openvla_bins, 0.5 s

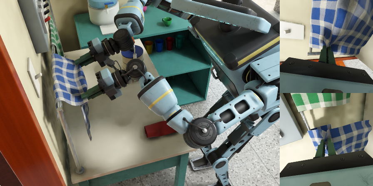R -251 -122 1145, -89 45 6, 36 61 71, 10. L -195 14 998, -89 46 5, 36 61 71, 2. Base. Camera 1145, -3 -72 -69

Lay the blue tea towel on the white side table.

138 153 147 134 142 113 18 138 153 147 134 142 113 9 128 128 128
